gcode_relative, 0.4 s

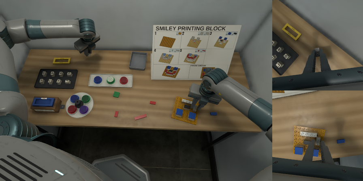R 618 -153 48, 0 0 -100, 25 -97 0, 21. L 571 510 82, 7 37 -93, 98 -19 0, 14. Base. Camera 175 -113 878, 38 28 -88, 55 -83 -3

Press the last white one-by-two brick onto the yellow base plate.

T1 G91 G1 X-71.0 Y44.9 Z34.8 A0.0 B0.0 C-13.0 S34.5
T2 G91 G1 X4.1 Y-95.7 Z0.1 A0.3 B-0.1 C-10.2 S0.5
